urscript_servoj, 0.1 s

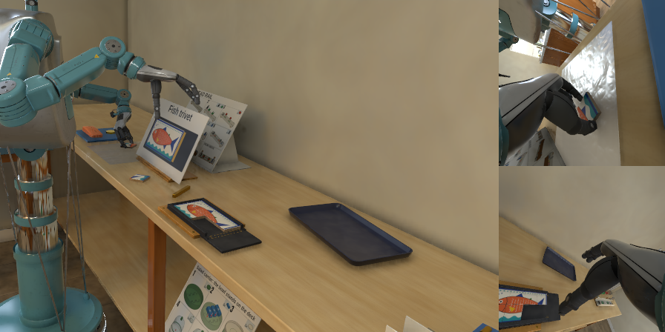R joints -21 61 39 134 36 -71 35, 411 -480 333, 36 -22 -91, 89 -21 40, 96, tips 15 -12 123, 21 106 124, 4 106 125. L joints 11 46 -16 79 91 -81 -135, 369 336 14, 37 -22 -90, 52 85 1, 32, tips 15 -15 124, 14 -81 125, 7 -44 72. Torso joints 438. Base. Camera 135 -1745 572, 35 89 -29, 93 -35 7
servoj([-0.3674, 1.0692, 0.6769, 2.3397, 0.6263, -1.2350, 0.6169]) # right
rq_move(0) # right
set_thumb([0.015, -0.012, 0.123]) # right
set_index([0.021, 0.106, 0.124]) # right
set_middle([0.004, 0.106, 0.125]) # right
servoj([0.1844, 0.8018, -0.2718, 1.3774, 1.5947, -1.4202, -2.3576]) # left
rq_move(170) # left
set_thumb([0.015, -0.015, 0.124]) # left
set_index([0.014, -0.081, 0.125]) # left
set_middle([0.007, -0.044, 0.072]) # left
set_torso([0.438])
set_base([0.000, 0.000, 0.0000])

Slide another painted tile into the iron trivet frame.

servoj([0.1804, 0.8094, -0.2681, 1.3923, 1.5950, -1.4211, -2.3451]) # left
rq_move(209) # left
set_thumb([0.017, -0.029, 0.122]) # left
set_index([0.016, -0.066, 0.123]) # left
set_middle([0.007, -0.044, 0.069]) # left
set_base([0.000, 0.000, 0.0001])
